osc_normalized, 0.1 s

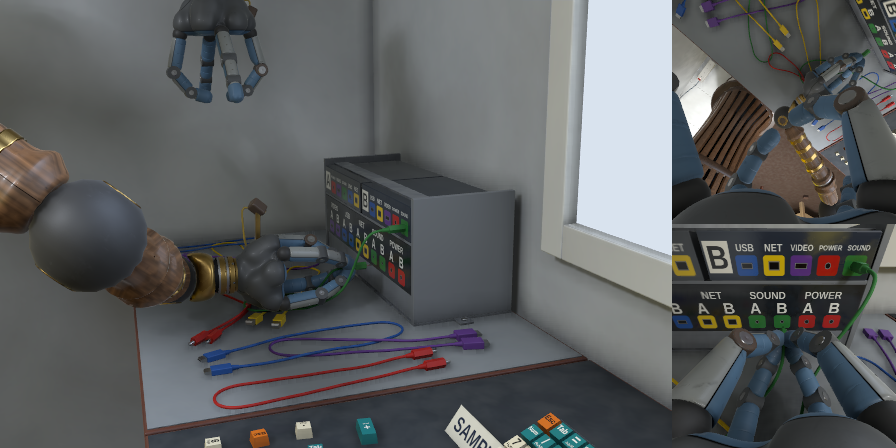R 785 22 866, 100 0 -5, -3 -71 -71, 1, tips 0 -11 179, 10 0 179, 1 10 179, -11 0 179. L 615 146 1139, 0 0 -100, 100 4 0, 22, tips 0 21 163, 146 0 158, 0 -21 163, -146 0 157. Base. Camera 460 -1056 1209, 27 93 -23, 96 -29 -3

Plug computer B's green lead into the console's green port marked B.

[0.028, 0.000, 0.001, 0.000, 0.000, 0.000, 1.00, 0.000, 0.000, 0.000, 0.000, 0.000, 0.000, 0.000, 0.000, 0.000, 0.000, 0.000, 0.000, 0.000, 0.000, 0.000, 0.000, 0.000, 0.000, 0.77, 0.000, 0.000, 0.000, 0.000, 0.000, 0.000, 0.000, 0.000, 0.000, 0.000, 0.000, 0.000, 0.000, 0.000, 0.000]
